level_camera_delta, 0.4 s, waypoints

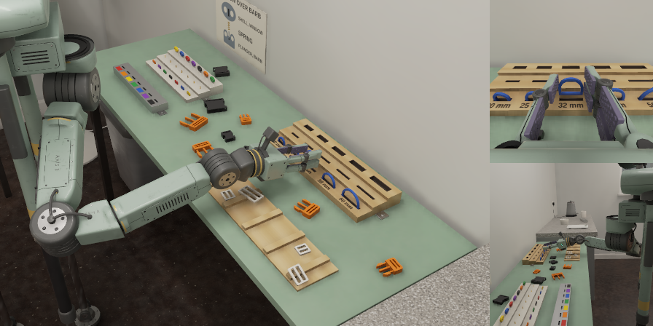R 152 837 1150, 83 21 51, 52 0 -85, 39. Base. Camera 901, 0 60 80, 100 0 0

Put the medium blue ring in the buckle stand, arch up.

R500507500499500500494 B500500500
